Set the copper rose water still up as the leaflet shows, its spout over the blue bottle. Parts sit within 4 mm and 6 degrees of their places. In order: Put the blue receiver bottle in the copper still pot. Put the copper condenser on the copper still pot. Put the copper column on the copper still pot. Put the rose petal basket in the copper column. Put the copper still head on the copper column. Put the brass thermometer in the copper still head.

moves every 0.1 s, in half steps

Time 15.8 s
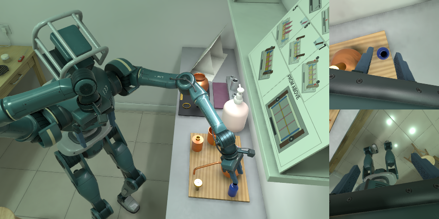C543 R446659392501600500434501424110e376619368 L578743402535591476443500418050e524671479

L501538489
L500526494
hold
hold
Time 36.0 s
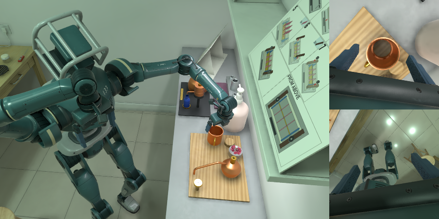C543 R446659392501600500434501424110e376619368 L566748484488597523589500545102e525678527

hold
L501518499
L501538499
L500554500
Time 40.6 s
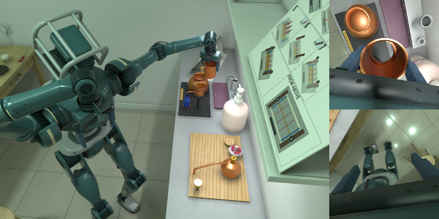C543 R446659392501600500434501424110e376619368 L567711573515597520581499441078e489685573

L464492597503530500500
L461502594501530499500
L464530583500530500500
L469558568500528500500
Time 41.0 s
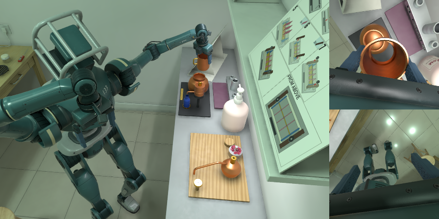C543 R446659392501600500434501424110e376619368 L560712592519597517566500425078e479688577

L479570543500524500500
L487568522500520500500
L497556508500512500500
L499540501500506500500
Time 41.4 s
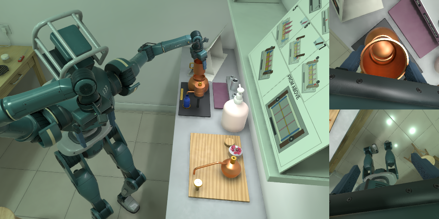C543 R446659392501600500434501424110e376619368 L557727599522597514555500416078e472691579

L500520500
L499506499
hold
hold
hold
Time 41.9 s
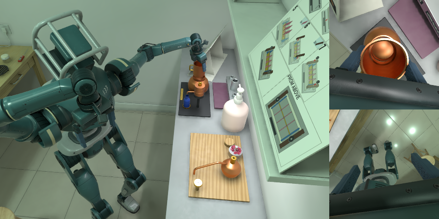C543 R446659392501600500434501424110e376619368 L557730599522597514554500416078e471691579

L503502500
L506506500
L506510500500498500500e507510496
L503510500e503510497
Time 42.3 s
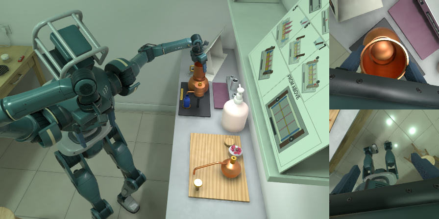C543 R446659392501600500434501424110e376619368 L558731599522597514555500416078e472692579

L501510499
L499510499
L499510499
L500510500
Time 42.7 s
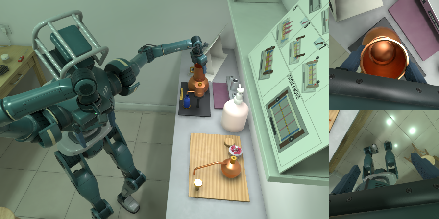C543 R446659392501600500434501424110e376619368 L558733599521597514555500416078e472693578

L500510500
L500510500
L499508499
L500504500
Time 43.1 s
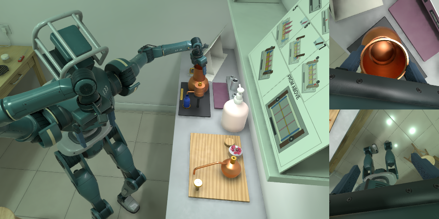C543 R446659392501600500434501424110e376619368 L558736599522597514555500416078e472693578

hold
hold
L500502500500500500520
hold
hold
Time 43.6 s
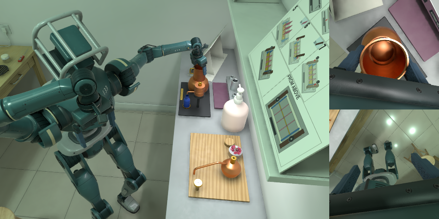C543 R446659392501600500434501424110e376619368 L558736599522597514555500416086e472693578

L500500500
hold
hold
hold
hold
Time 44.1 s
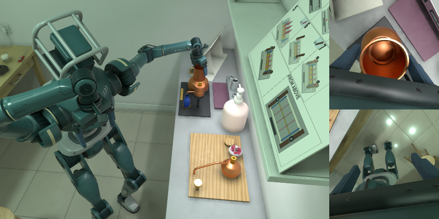C543 R446659392501600500434501424110e376619368 L558736599522597514555500416098e472693578

L500478500
L500452500
L502428496e513484499
L503416489500500500460e521484497
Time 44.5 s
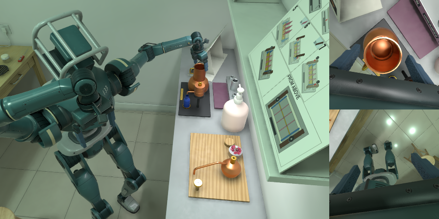C543 R446659392501600500434501424110e376619368 L558725598522597514555499416098e473691579

L510420464501500501460e524484494
L518434436501500501460e526484493
L523466412500500500460e526488493
L525496399500502500462e520496493
